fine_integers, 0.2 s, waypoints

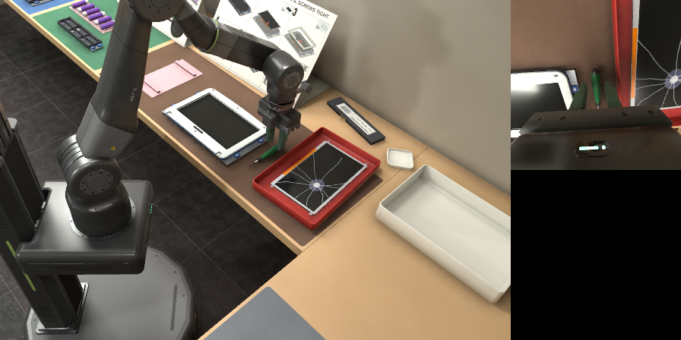R 509 164 41, 0 1 -100, 65 -76 -1, 32. Base. Camera 370 -765 900, 7 69 -72, 100 -4 5
50874,16423,4103,-29408,-10858,-15,3160,0,0,0

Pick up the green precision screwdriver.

50830,16461,1448,-29408,-10858,-10,3102,43,-39,0
